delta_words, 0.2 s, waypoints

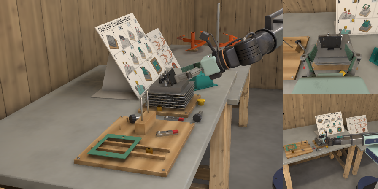R 113 342 1208, -88 37 31, 33 -1 95, 83. Base. Camera 446, -1 32 95, 100 4 0

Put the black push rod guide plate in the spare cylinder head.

R down 4 tipaway 1 tipleft 2 B500501500
